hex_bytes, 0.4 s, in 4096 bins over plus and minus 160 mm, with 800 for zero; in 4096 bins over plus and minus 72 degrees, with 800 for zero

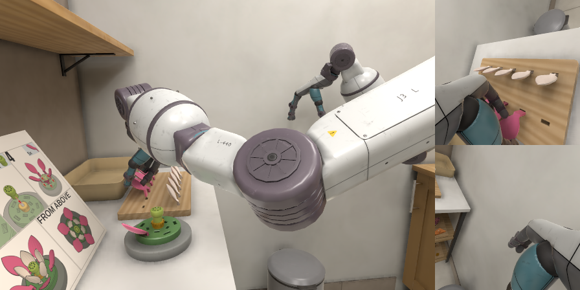R 353 130 1073, 0 100 0, -66 0 75, 119, tips 21 -14 152, 30 130 154, 6 130 155. L -246 269 755, -47 88 -7, -41 -29 -86, 26, tips 21 -27 153, 22 -90 154, 9 -55 79. Base. Camera 1151, -1 21 98, 100 2 0

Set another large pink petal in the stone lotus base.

800800800800800800000800800800800800800800800800ADCB5771682C7648C2E9D800800800800800800800800800800800800
